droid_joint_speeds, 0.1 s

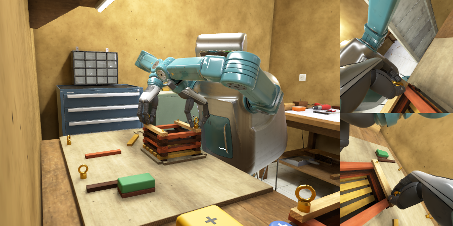R joints 138 22 -102 114 81 -62 69, 508 12 139, 0 0 -100, 87 49 0, 4, tips 21 39 123, 21 57 124, 4 59 126. L joints 131 30 -97 108 143 -107 -117, 378 147 140, 0 0 -100, 95 -32 0, 16, tips 18 -31 124, 21 -61 125, 4 -61 124. Torso joints 134. Base. Camera 878 891 338, -46 -87 -18, -89 46 1

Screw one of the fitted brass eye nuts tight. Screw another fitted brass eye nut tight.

[0.03, -0.01, 0.01, 0.02, -0.02, -0.01, 0.04, 1.00, -0.013, -0.008, 0.000, 0.000, 0.000, 0.000, 0.000, 0.000, 0.000, 0.24, 0.58, -0.30, 0.15, 0.30, 0.85, 1.18, 0.69, -0.002, -0.027, -0.002, 0.000, 0.000, 0.000, 0.000, 0.017, 0.000, -0.010, 0.000, 0.000, 0.00]
